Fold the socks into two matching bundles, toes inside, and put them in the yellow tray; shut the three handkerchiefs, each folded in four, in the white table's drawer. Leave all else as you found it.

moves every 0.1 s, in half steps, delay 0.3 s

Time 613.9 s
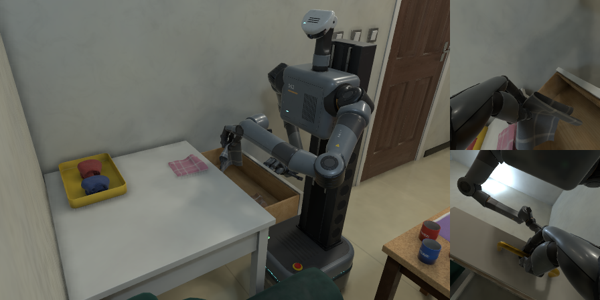C527 R550696572433519428483402490000t517545621i524554624m506547623r487547620e584646669 L504660570467593514548530418000t517462625i524446626m506447627r487452621e581635474

L500504504
hold
hold
hold
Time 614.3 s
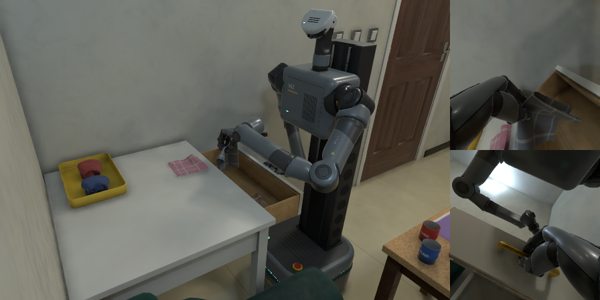C527 R550696572433519428483402490000t517545621i524554624m506547623r487547620e584646669 L502664574467593514548530418000t517462625i524446626m506447627r487452621e582641480

hold
hold
hold
hold
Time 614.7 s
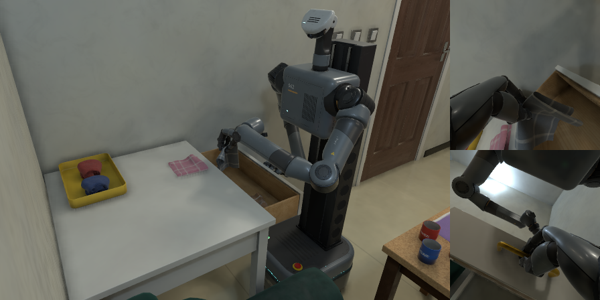C527 R550696572433519428483402490000t517545621i524554624m506547623r487547620e584646669 L502664575466593514548530418000t517462625i524446626m506447627r487452621e582642480

hold
hold
L498504503
L494508510e503518518
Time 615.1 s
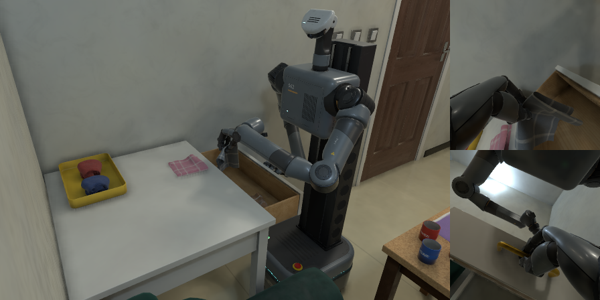C527 R550696572433519428483402490000t517545621i524554624m506547623r487547620e584646669 L502664575466593514548530418000t517462625i524446626m506447627r487452621e582642480

L489514517502500501500e507532530
L488520519503500502500e505526526
L489524517505500503500
L493528512505500503500
L499530502505500503500
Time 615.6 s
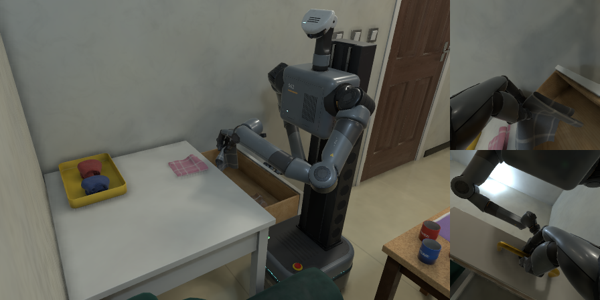C527 R550696572433519428483402490000t517545621i524554624m506547623r487547620e584646669 L501666577466593515548531418000t517462625i524446626m506447627r487452621e582645484

L504530493505500503500
L508530486505500503500
L512526481
L512526477503500502500
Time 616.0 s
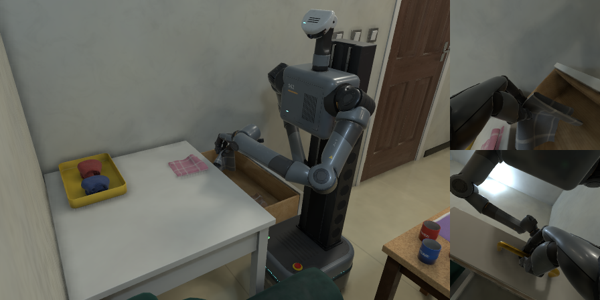C527 R550696572433519428483402490000t517545621i524554624m506547623r487547620e584646669 L499673579464591518547535419000t517462625i524446626m506447627r487452621e585649486

L512522477503500502500
L512524477
L514520478498500499500e515492483
L513520475
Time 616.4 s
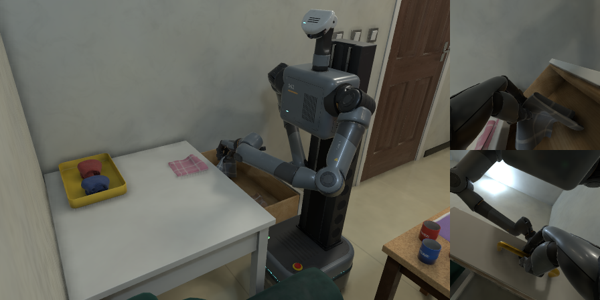C527 R550696572433519428483402490000t517545621i524554624m506547623r487547620e584646669 L501678576463590521547538420000t517462625i524446626m506447627r487452621e590650484

L513518475499500497500
L515518476498500496500
L515518476
L513518475498502499500
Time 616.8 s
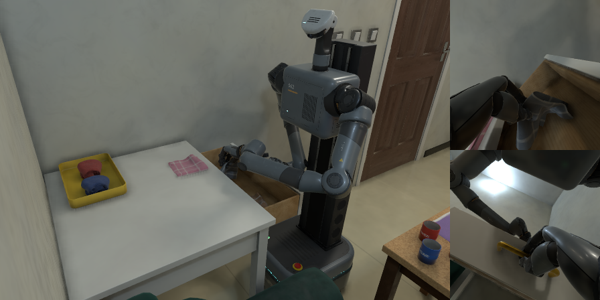C527 R550696572433519428483402490000t517545621i524554624m506547623r487547620e584646669 L504683570463591521547538420000t517462625i524446626m506447627r487452621e595649480

L514516473498502496500
L513516475498500496500
L513518475497500498500
L515518476495500497500
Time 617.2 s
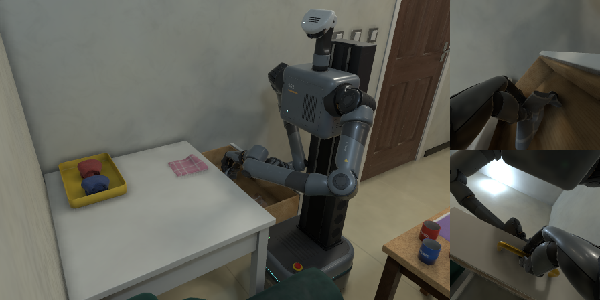C527 R550696572433519428483402490000t517545621i524554624m506547623r487547620e584646669 L507687564465592520547536419000t517462625i524446626m506447627r487452621e599647477

L515518476493500496500
L514518478494500494500
L513518475494500494500
L513516475493500496500m500511494e507488485
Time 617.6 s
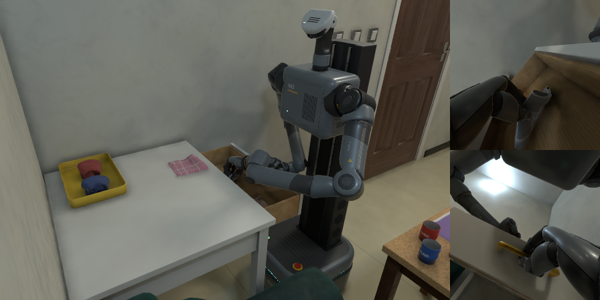C527 R550696572433519428483402490000t517545621i524554624m506547623r487547620e584646669 L510691559467593517548532418000t517462625i524446626m506447627r487452621e602646475

L515516476493500496500
L515516476491500495500
L514516478491500492500
L510512480493500493500
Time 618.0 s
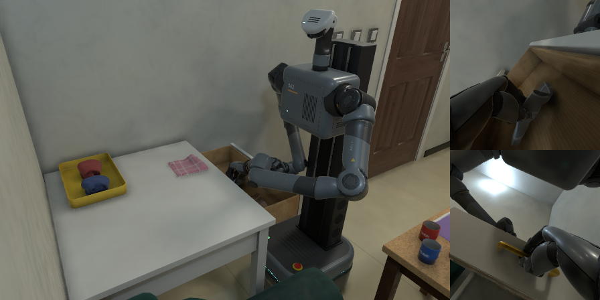C527 R550696572433519428483402490000t517545621i524554624m506547623r487547620e584646669 L513695553471595512549526417000t517462625i524446626m506447627r487452621e604644472

L508510486493500496500
hold
L503500499
hold
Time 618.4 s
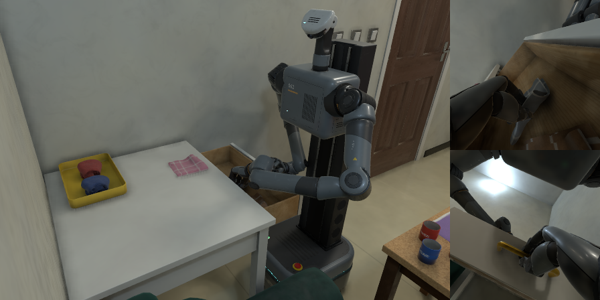C527 R550696572433519428483402490000t517545621i524554624m506547623r487547620e584646669 L516699549475597507550519416000t517462625i524446626m506447627r487452621e605643471

hold
L502498497
L504498493t501485494i500506497m500504496r500495500
L505498491t500502498i501493499m500492498r498483502
L505498491t500514499i501485499m500484498r498481500
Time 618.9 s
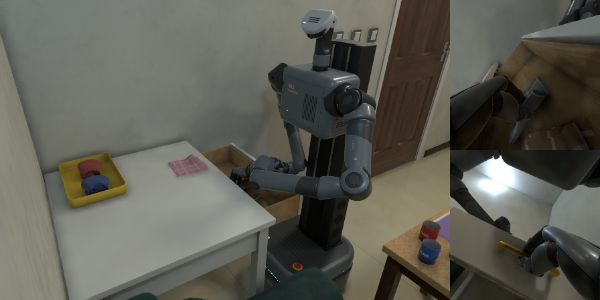C527 R550696572433519428483402490000t517545621i524554624m506547623r487547620e584646669 L516699548476597506550518415000t517462625i524446626m506447627r487452621e605643470

L505496491t500518499i502484499m500484498r499486500
L505496491r499492498
L505496491t500507500i500495500m500495500r499494499
L505496489t500501500
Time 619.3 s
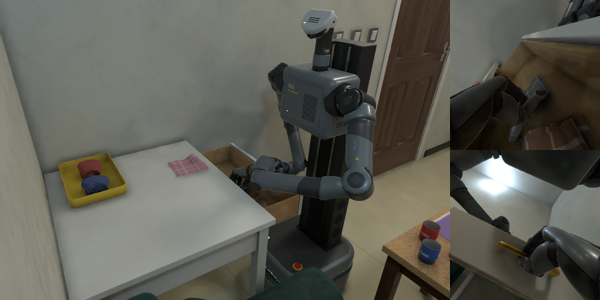C527 R550696572433519428483402490000t517545621i524554624m506547623r487547620e584646669 L517699546476597506550518415006t517463624i525441625m506441625r486439622e606642469

L506494487
L507494488
L507496488
L507494488
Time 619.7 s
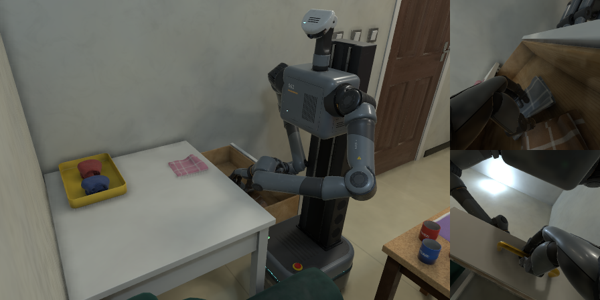C527 R550696572433519428483402490000t517545621i524554624m506547623r487547620e584646669 L518698544476597506550518415032t517478624i526429625m506429625r485429621e609641468

L505488491
L505480496
L503468499
L500456500
